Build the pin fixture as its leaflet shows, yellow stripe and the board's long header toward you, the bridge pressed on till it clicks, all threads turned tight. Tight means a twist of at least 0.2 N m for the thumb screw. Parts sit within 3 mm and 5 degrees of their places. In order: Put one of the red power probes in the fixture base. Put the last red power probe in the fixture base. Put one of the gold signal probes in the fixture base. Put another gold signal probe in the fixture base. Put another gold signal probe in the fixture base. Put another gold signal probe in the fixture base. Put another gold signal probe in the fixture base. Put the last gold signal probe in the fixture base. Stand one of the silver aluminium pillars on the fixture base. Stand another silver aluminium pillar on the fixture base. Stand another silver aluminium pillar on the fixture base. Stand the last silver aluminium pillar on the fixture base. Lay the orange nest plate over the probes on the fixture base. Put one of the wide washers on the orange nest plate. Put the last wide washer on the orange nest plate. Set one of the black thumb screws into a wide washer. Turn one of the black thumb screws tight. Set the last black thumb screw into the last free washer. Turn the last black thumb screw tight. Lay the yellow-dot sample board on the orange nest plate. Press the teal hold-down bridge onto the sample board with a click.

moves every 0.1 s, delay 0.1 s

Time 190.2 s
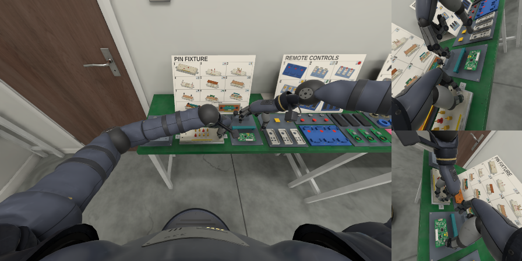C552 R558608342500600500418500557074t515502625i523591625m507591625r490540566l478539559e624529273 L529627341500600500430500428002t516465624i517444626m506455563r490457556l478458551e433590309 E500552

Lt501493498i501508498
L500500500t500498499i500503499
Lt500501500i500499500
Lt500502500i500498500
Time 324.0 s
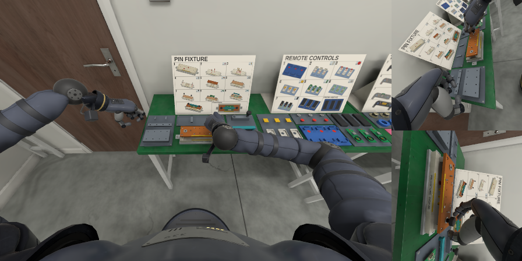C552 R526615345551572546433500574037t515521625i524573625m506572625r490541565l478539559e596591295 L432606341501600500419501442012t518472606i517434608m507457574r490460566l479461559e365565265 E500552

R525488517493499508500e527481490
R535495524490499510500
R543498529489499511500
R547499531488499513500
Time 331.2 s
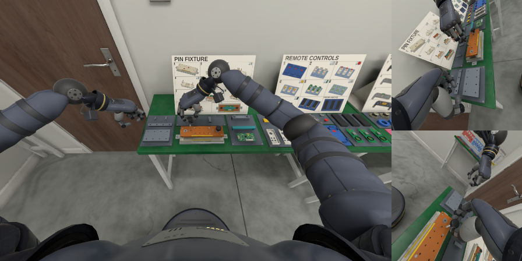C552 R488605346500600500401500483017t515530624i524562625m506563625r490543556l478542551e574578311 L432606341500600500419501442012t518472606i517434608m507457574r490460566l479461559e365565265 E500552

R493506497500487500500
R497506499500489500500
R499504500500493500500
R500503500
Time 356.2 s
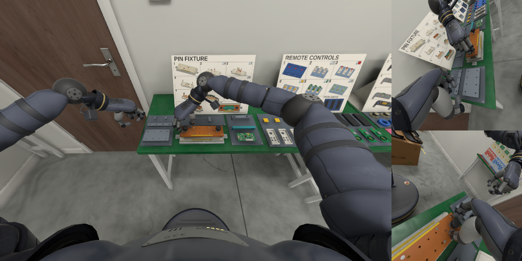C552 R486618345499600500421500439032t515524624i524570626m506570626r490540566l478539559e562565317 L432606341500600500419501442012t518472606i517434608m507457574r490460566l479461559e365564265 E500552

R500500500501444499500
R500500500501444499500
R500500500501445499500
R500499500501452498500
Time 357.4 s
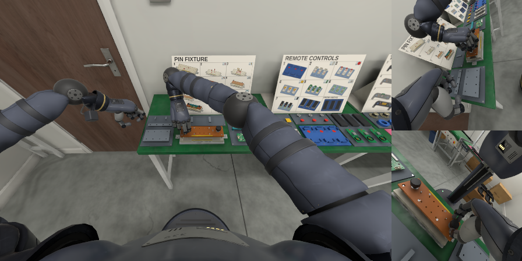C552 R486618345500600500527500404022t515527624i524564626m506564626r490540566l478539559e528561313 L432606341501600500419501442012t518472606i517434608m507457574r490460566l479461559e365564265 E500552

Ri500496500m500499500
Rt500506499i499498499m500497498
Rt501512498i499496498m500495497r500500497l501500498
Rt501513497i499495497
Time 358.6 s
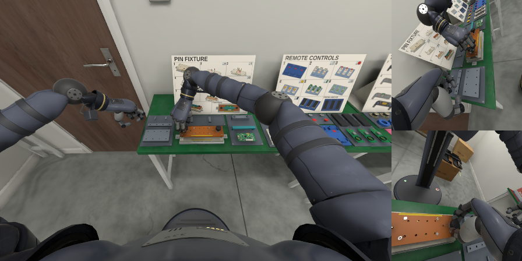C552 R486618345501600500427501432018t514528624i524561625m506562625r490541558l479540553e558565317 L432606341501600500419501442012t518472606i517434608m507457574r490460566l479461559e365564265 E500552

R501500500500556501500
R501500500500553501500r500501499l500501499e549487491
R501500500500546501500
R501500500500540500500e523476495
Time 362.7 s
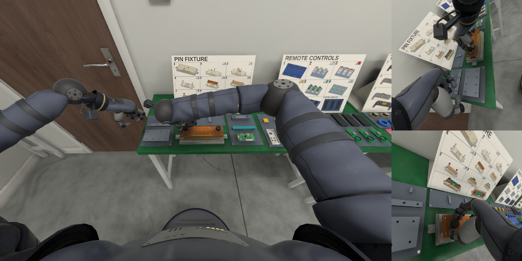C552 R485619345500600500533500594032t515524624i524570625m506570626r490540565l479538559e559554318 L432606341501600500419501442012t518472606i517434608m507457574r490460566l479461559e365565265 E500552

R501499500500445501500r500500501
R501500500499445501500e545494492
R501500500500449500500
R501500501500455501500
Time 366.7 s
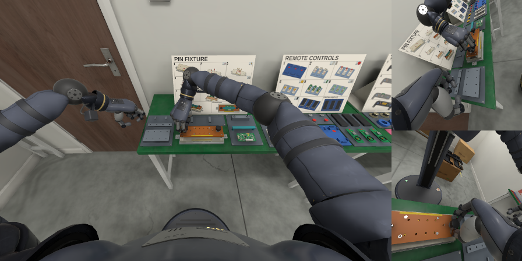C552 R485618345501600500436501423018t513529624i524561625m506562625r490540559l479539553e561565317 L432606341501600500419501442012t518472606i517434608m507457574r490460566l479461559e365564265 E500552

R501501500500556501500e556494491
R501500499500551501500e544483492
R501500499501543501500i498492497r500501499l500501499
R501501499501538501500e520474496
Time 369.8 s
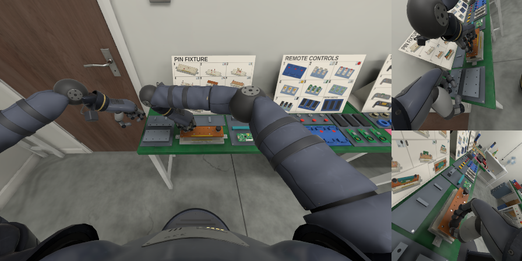C552 R485619345500600500600500504021t515528624i524564626m506563625r490543556l478542550e532558315 L432606341501600500419501442012t518472606i517434608m507457574r490460566l479461559e365564265 E500552

Rt500496500i500505500m500505500r500500501
Ri500505500m500505500r500499502l500499501
Rr500498506l501498505
Rm501502500r500499504l501497505
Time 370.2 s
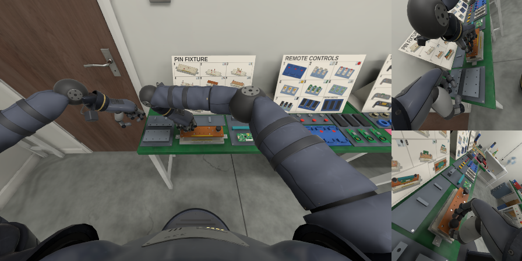C552 R485619345500600500600500504030t515524624i524569626m506568625r490542557l478541551e532558315 L432606341501600500419501442012t518472606i517434608m507457574r490460566l479461559e365564265 E500552

Rr500499506l501498506
R500500500500495500500r500499505
R501500500500475500500l500500503
R501500501500455500500r500500502e527497507
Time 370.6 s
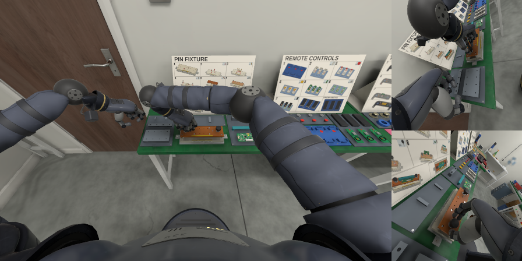C552 R485619345500600500599500512031t515524624i524570626m507569625r490540564l479539558e534557315 L432607341501600500419501442012t518472606i517434608m507457574r490460566l479461559e365564265 E500552

R501500500500446500500r500500501l500500501e537504507 Le500500500
R500499500500445501500
R500499500500446501500
R501501499500446500500e547495501
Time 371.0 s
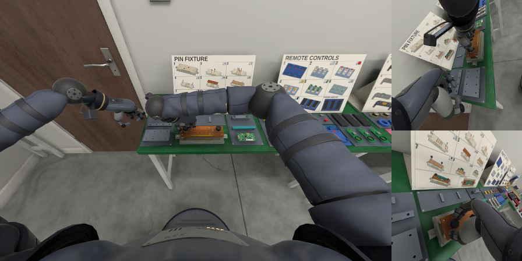C552 R485619346500600500561500579031t515524624i524570626m507570625r490540566l478539559e551555318 L432606341500600500419501442012t518472606i517434608m507457574r490460566l479461559e365564265 E500552

R500500499500445500500
R500500499500445500500
R501500500500445500500e547491493
R501500500500446501500
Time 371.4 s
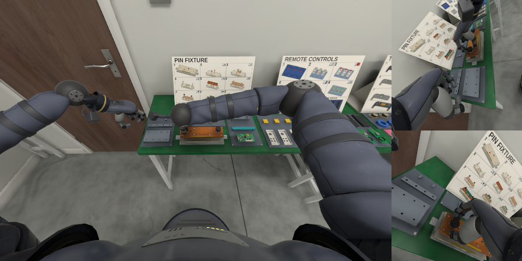C552 R485620345501600500484500599031t515524624i524570626m507570625r490540566l478539559e571554316 L432607341501600500419501442012t518472606i517434608m507457574r490460566l479461559e365565265 E500552

R501500500499452501500e532490492 Le500501501
R501500501499457501500
R500500501499461501500
R500499501500465501500
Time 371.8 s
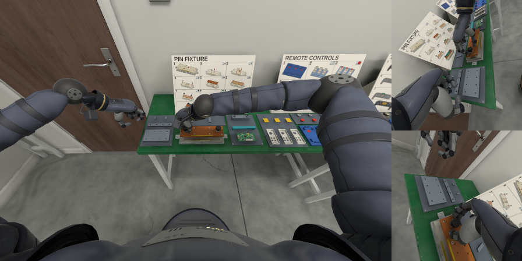C552 R486619345501600500419501559031t515524624i524570626m507570625r490540566l478539559e581549313 L432606341501600500419501442012t518472606i517434608m507457574r490460566l479461559e365564265 E500552

R500499502500468501500
R501500502499469500500
R500500502500467500500e496532501
R500500501500463501500
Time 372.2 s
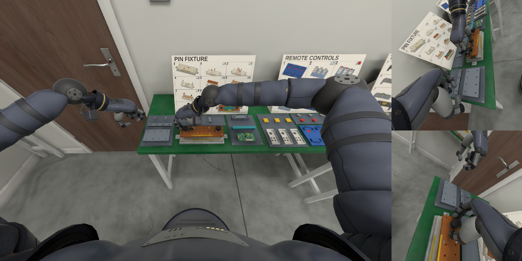C552 R485619345501600500401501515031t515524624i524570626m507570625r490540566l478539559e581555313 L432606341501600500419501442012t518472606i517434608m507457574r490460566l479461559e365564265 E500552

R501501500500461500500
R500500500500455500500
R499500500500448500500
R499500500500445500500
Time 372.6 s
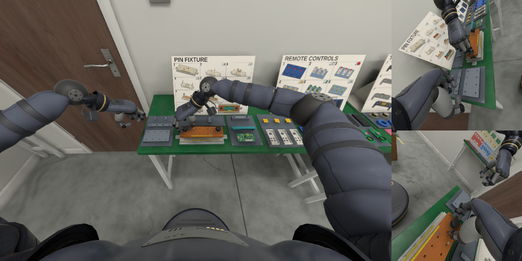C552 R486619345500600500408500460031t515524624i524570626m507570625r490540566l478539559e569565316 L432607341500600500419501442012t518472606i517434608m507457574r490460566l479461559e365564265 E500552

R499500500500444500500
R500500500500444499500
R500500500501444499500e434488497
R500499500501445499500
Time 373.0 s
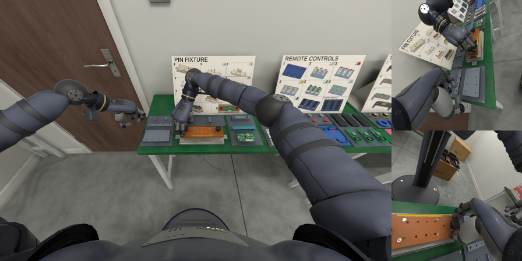C552 R486620345499600499468499405031t515524624i524570626m507570625r490540566l478539559e543564316 L432607341500600500419501442012t518472606i517434608m507457574r490460566l479461559e365564265 E500552

R500499501501449499500
R500499501501467498500
R501499501
hold
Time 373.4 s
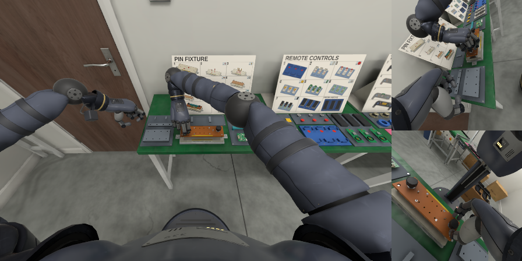C552 R485619345499600499526499403031t515524624i524570626m507570625r490540566l478539559e528561313 L432606341501600500419501442012t518472606i517434608m507457574r490460566l479461559e365564265 E500552

R502500501t500504500i500494499m500496500
Rt500505500i500493499m500495500
Rt500505500i500494500m500495500
Rt501500500i499495500m500495500
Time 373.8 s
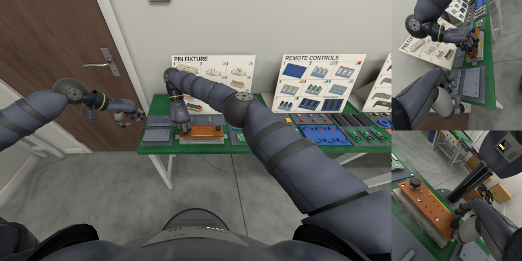C552 R486619345500600500526500403024t515527625i524564625m507566625r490540566l478539559e528561313 L432606341501600500419501442012t518472606i517434608m507457574r490460566l479461559e365564265 E500552

Rt500499500i500495500m500495500
Ri500499500m500495500
Rt500505499i500498499m500499499
Rt500510498i499496499m499498498r500500498l501501499
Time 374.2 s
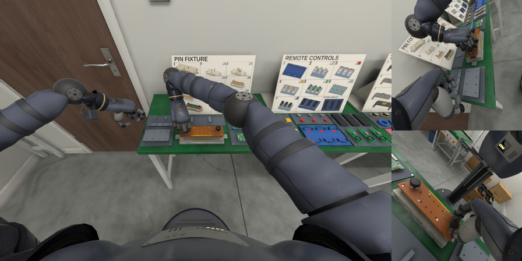C552 R486619345500600500526500403021t515526625i524562626m507562626r490540566l478539559e528561314 L432606341501600500419501442012t518472606i517434608m507457574r490460566l479461559e365564265 E500552

R500500501500503500500m499497498r500500497l501501497
R500500500500521500500
R501501499501541500500t501508498i499494498m500495498r500500497l500500498e542503511
R501501500501551501500r500500497l500500498
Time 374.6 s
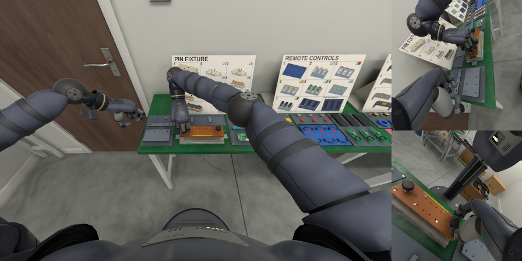C552 R486619345501600501496501400019t514528624i524561626m506562625r490540562l479540556e536562316 L432606341501600500419501442012t518472606i517434608m507457574r490460566l479461559e365564265 E500552

R501500500500553501500t502509498l500500498
R501500500499553501500t502510497m500495498r500500497l501501498e562508502
R501500500500553501500t503511497i499494498m500494498l501501498
R501500500500553501500r500501497l500501498
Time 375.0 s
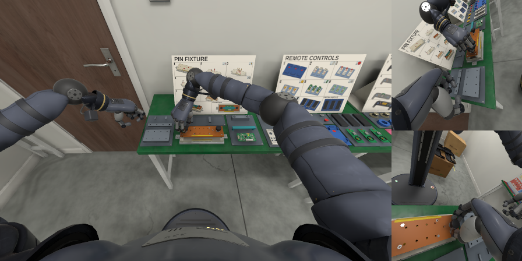C552 R486619345501600500426501432018t514528624i524561625m506562625r490540559l479540553e562564317 L432606341501600500419501442012t518472606i517434608m507457574r490460566l479461559e365564265 E500552

R501500500500552501500l500500498e550495492
R501500500500548501500i498494498l500501498e540483493
R501500499501543501500r500501499l500501499
R501500499501539500500e520472496
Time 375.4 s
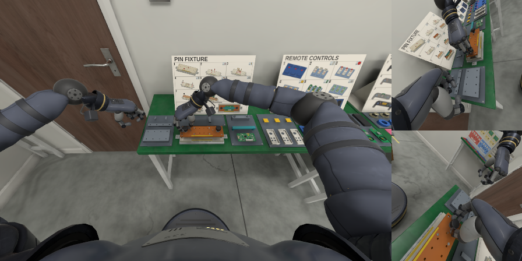C552 R485619345500600500400500497018t514529624i524561625m506562625r490541557l479541551e579559314 L432606341501600500419501442012t518472606i517434608m507457574r490460566l479461559e365564265 E500552

R501500500500536500500
R501500499500534500500r499501499e505482499
R501500498500534500500e504500499 Le500496500
R501501498501536499500e502524498
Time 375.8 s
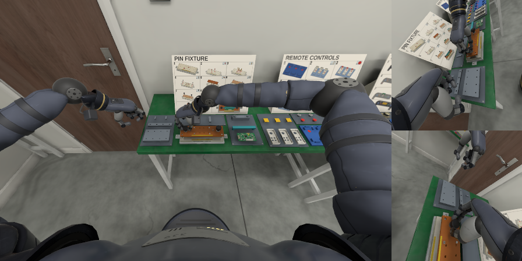C552 R486619345500600499412500548018t513529624i524561625m506563625r490542556l478542551e583552313 L432606341501600500419501442012t518472606i517434608m507457574r490460566l479461559e365564265 E500552

R501501499501539499500e496537499
R501500500501544500500
R501501500501549499500t505509498i499493498r500501500
R501500500501539499500
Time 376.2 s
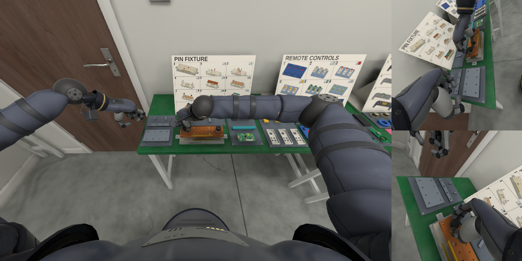C552 R485619345499600499458500591018t513530624i524561625m506564626r490542556l478542551e577564314 L432606341501600500419501442012t518472606i517434608m507457574r490460566l479461559e365564265 E500552

R501500499501519499500
Rm499491496
hold
Rt503508498
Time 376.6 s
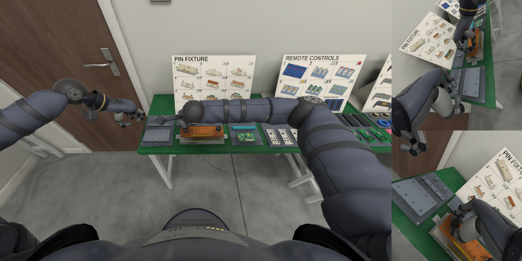C552 R485619345499600500473500596017t515530624i524560625m506564626r490543556l478542551e573565314 L432606341501600500419501442012t518472606i517434608m507457574r490460566l479461559e365564265 E500552

Rt501504499i499497499m500496499
Rt500499500i500501500m501500500
Rt500498500i500502500m500502500
Rt500497500i500503500m500503500
Rt500496500i500503500m500503500
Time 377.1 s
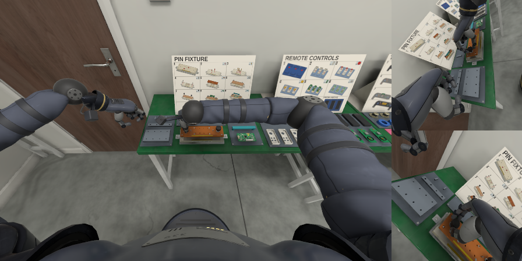C552 R485619345500600500473500596023t515528624i525564626m506567626r490543556l478542551e573565315 L432606341501600500419501442012t518472606i517434608m507457574r490460566l479461559e365564265 E500552

Ri499507500m500504500r500499502l500499502
Rm500502499r500497504l501498503
Rt500498501r500498506l501498505
Ri500501500r500499503l500500504
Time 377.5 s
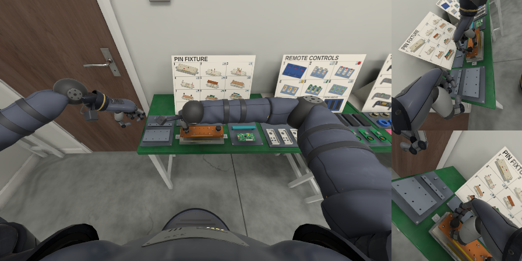C552 R486619345500600500473500596031t515525624i524570626m506570625r490540560l479540554e573565315 L432606341501600500419501442012t518472606i517434608m507457574r490460566l479461559e365564265 E500552

Rr500500502l500499502
R500500500500489500500r500500502l500500502
R500500500499471500500
R500500500503460496500r500500502l500500502e520487496
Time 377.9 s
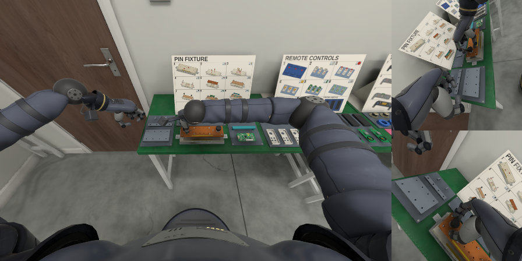C552 R485619345501600500455501589032t515524625i524570626m506570625r490540563l478540558e577564314 L432606341501600500419501442012t518472606i517434608m507457574r490460566l479461559e365564265 E500552

R500499499509457490500r500500502
R499500497514457487500r500500502
R498501495517457488500l501500501
R500501495519457491500r500500501
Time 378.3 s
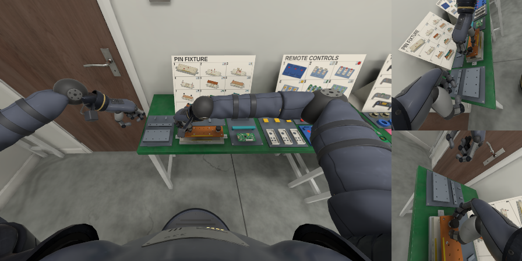C552 R485619345511597522410500545032t515524625i524570626m506570625r490540565l478539559e581558313 L432606341501600500419501442012t518472606i517434608m507457574r490460566l479461559e365564265 E500552

R503501496521457495500e516484495
R505502496521457498500e518483494
R505502497520457501500e516479493 Le500500500
R504502498516464503500e507474496
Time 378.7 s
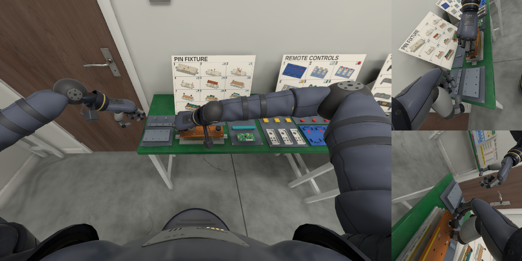C552 R486619344486583554403500475032t515524625i524570626m506570625r490540566l479539560e587550311 L432606341501600500419501442012t518472606i517434608m507457574r490460566l479461559e365564265 E500552

R503501500511476504500e498469499 Le501503501
R500502498507483504500e480455502
R500501500506486504500e461441503
R503499503507487503500e458446500
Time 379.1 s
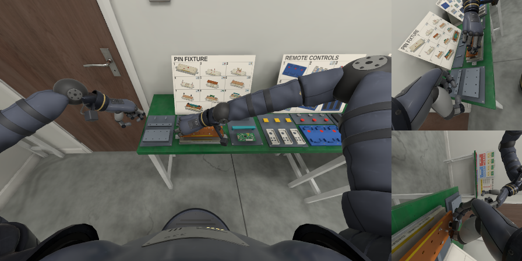C552 R486620344467575558413499451032t515524625i524570626m506570625r490540566l479539560e580532311 L432606341500600500419501442012t518472606i517434608m507457574r490460566l479461559e365565265 E500552

R503500500506486502500
R503501500504489502500
R502501499502495501500
Rt500506500i500494500m500495500
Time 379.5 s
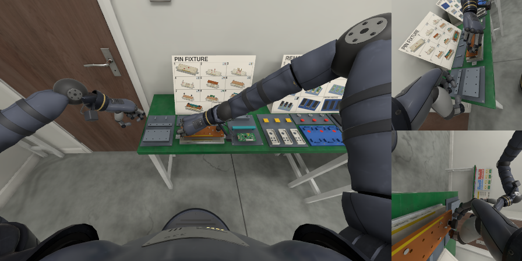C552 R486619345458571557419500441032t515524625i524570626m506570625r490540566l479539560e572524311 L432606341500600500419501442012t518472606i517434608m507457574r490460566l479461559e365564265 E500552

hold
Rt500506500i500494500
Ri500494500m500495500
Rt500500499i500494499
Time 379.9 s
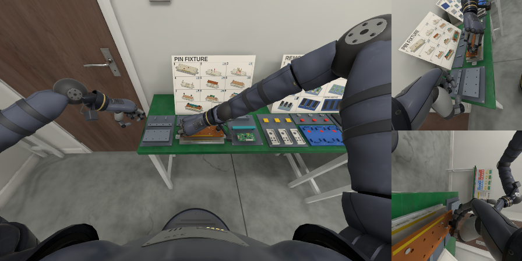C552 R486619344458571557419500441022t515528625i524564626m506565625r490540566l479539560e572524311 L432606341501600500419501442012t518472606i517434608m507457574r490460566l479461559e365564265 E500552

Rt500504499i499498499m500500499
R500500501t502518495i498493497m500495497r500500499l500500499
Rt503531489i497487496m499489495r500500497l500500497
Rt505538483i497482493m499484493
Rt505536484i497481493r500500497l501500497
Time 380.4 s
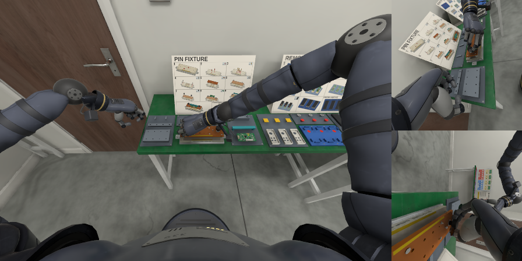C552 R486620344459571557419500441018t515531624i524563626m506564625r490540564l479539558e572524311 L432606341500600500419501442012t518472606i517434608m507457574r490460566l479461559e365564265 E500552

Rm499483492r500500497l501501498
Rl501501498
Rr500500497l500500498
hold
Rr500501497l500500498
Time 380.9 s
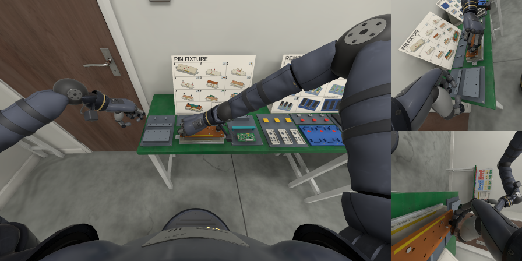C552 R486620344459571557419501441017t515531624i524562625m505564625r490540560l479540554e572524311 L432606341500600500419501442012t518472606i517434608m507457574r490460566l479461559e365564265 E500552

R498499499500502501500
R498499499500505501500
R498498499500508501500t505535484r500501498l500501498
R495500495499508501500
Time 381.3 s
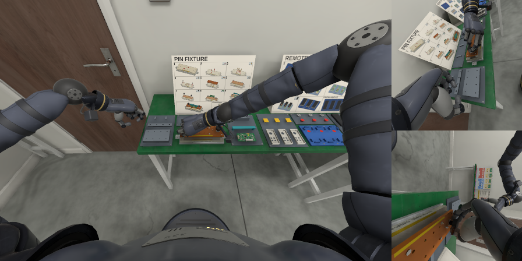C552 R486620344462571559416501445016t514531624i524561625m505564624r490541558l479540553e579530311 L432606341500600500419501442012t518472606i517434608m507457574r490460566l479461559e365564265 E500552

R495499496499509501500e546572493
R497498498500512501500t507537483i497486494m500485494r499502499l500501500
R497498499500516500500
R497498499500518500500
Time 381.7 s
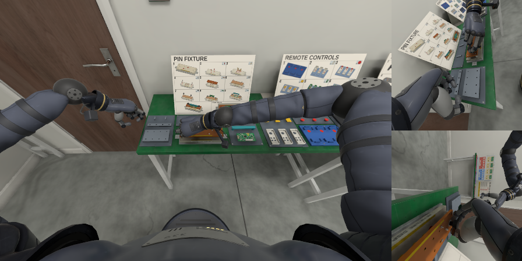C552 R486620344474571565407501462016t512530624i524559625m505563624r490543556l478542551e594560307 L432606341500600500419501442012t518472606i517434608m507457574r490460566l479461559e365564265 E500552

R497498500501520501500
R497498500501520501500
R497497500501520501500
R497497501501521501500
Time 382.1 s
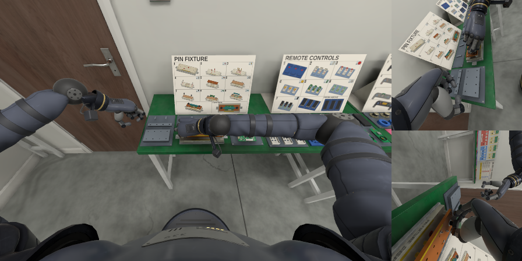C552 R486620344491571570401501486016t512530624i524559625m505563624r490543556l478542551e591576305 L432606341500600500419501442012t518472606i517434608m507457574r490460566l479461559e365564265 E500552

R497497501501521501500
R497497501500520501500
R497497501500520500500t509536483i497485494
R498497501501521500500
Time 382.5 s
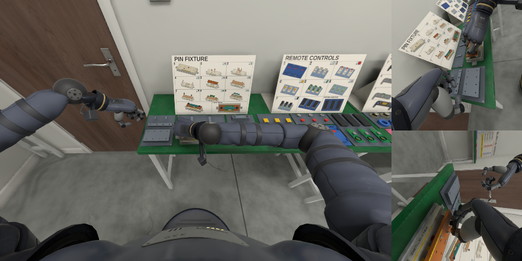C552 R485620344511571569401500515016t512531624i524559625m505563624r490543556l478542551e582585305 L432606341500600500419501442012t518472606i517434608m507457574r490460566l479461559e365564265 E500552

R498497501501521500500e472510505
R498497501501520500500
R498498501501520500500
R498498502500521500500t510536483m500483492
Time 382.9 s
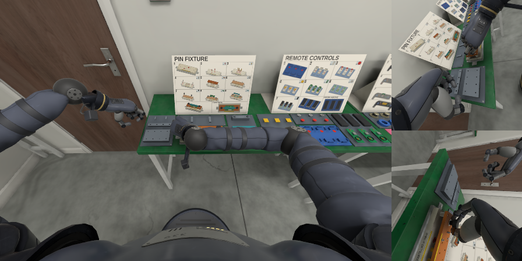C552 R485620344531571564410500543016t512531624i525559625m505564625r490543556l478542551e571590307 L432606341501600500419501442012t518472606i517434608m507457574r490460566l479461559e365564265 E500552

R499497503500521500500
R499497503501521500500
R499497503501520500500
R500497502501514500500
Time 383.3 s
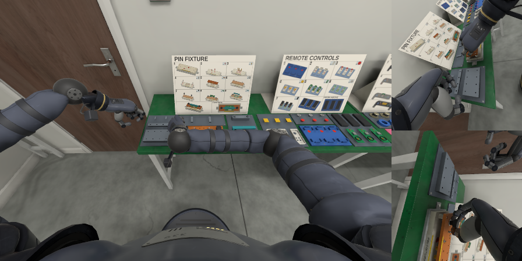C552 R485620344548571552426500568015t512531624i525558624m505564624r490543556l478542551e558593307 L432606341501600500419501442012t518472606i517434608m507457574r490460566l479461559e365564265 E500552

hold
Rt512536483
hold
hold
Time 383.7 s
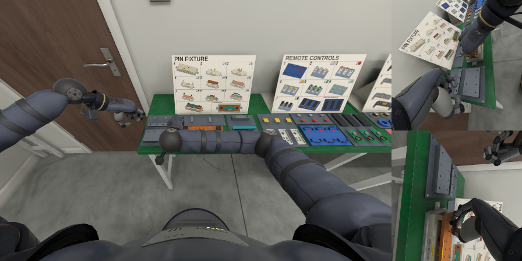C552 R485620344552571548432501573015t512531624i525558624m506564624r490543556l478542551e556593307 L432606341501600500419501442012t518472606i517434608m507457574r490460566l479461559e365564265 E500552

Rt508523492i497492497m500489496
Rt501504499i499499499m500498499
Rt500499500i500501500m500501500
Rt500498500i500502500m500502500
Rt500497500i500503500m500503500
Rt501493500i500506500m500506500r500499501l500499501
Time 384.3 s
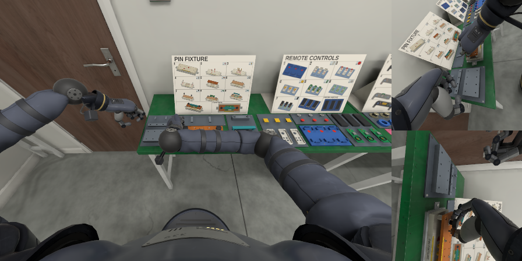C552 R485619344552571548432500574022t511529624i526563625m506567625r490543556l478542551e556593307 L432606341501600500419501442012t518472606i517434608m507457574r490460566l479461559e365564265 E500552

Rt502492500i500509499m500507500r500499502l500500503
R500501499t503495500i499508499m500503500r500498506l500499504
Ri498505500m501499500r500499504l501498506
Ri498501501r501497504
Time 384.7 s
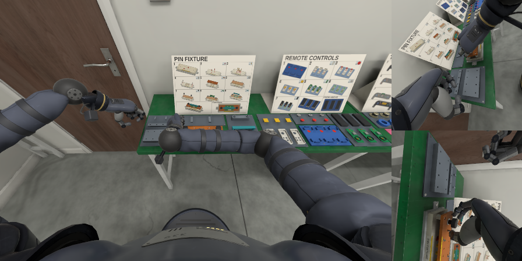C552 R485619345552571548432500574036t514522624i525572624m506572625r490541561l478540556e556593307 L432606341500600500419501442012t518472606i517434608m507457574r490460566l479461559e365564265 E500552

R501501499500494500500r501498504l501500502
R502500498500478500500r500499503l501500502e533491502
R505500497500465500500
R507500497499460500500r500501501
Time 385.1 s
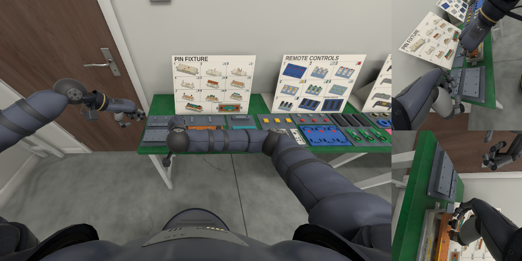C552 R485619344537570561414500552035t514522624i524572625m507571625r490539564l479540559e568590307 L432606341501600500419501442012t518472606i517434608m507457574r490460566l479461559e365564265 E500552

R507500498499459500500r500501501
R505500499500458500500m500500501r500501501e555469493
R505501499499459500500e545460496
R505500500499464501500e533456499
